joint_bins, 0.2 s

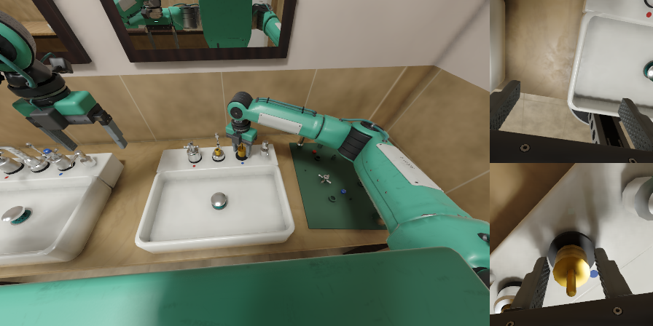R joints 75 19 -79 89 76 -96 101, 606 -28 130, 0 0 -100, -55 -84 0, 50. L joints 102 68 -77 122 -73 108 -123, 446 333 351, 0 0 -100, 0 -100 0, 110. Torso joints 642. Base. Camera 132 -4 628, 63 -5 -77, -8 -100 0

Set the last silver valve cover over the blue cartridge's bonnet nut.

129 128 129 129 129 127 128 117 128 128 128 128 128 128 128 255 128 128 128 128
